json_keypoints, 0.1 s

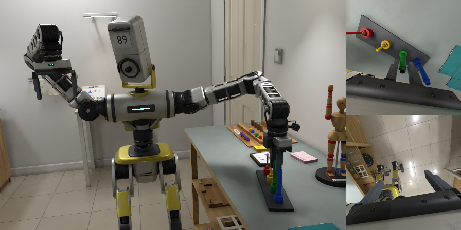R 282 -289 398, 0 0 -100, 0 -100 0, 110. L 433 453 112, -1 0 -100, 100 6 -1, 26. Base. Camera 1336 -9 559, -96 11 -24, 13 99 -5
{"right": {"points": [281.9, -289.0, 517.7, 282.1, -224.0, 397.7, 281.9, -354.0, 397.7]}, "left": {"points": [433.5, 453.7, 231.8, 455.6, 454.8, 111.6, 409.7, 451.9, 111.9]}, "base": [0.0, 0.0, 0.000]}

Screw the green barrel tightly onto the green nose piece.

{"right": {"points": [281.9, -288.8, 517.6, 282.1, -223.8, 397.6, 281.9, -353.8, 397.6]}, "left": {"points": [434.0, 453.7, 232.0, 452.3, 465.4, 111.7, 412.9, 441.7, 112.2]}, "base": [-0.2, 0.0, 0.000]}
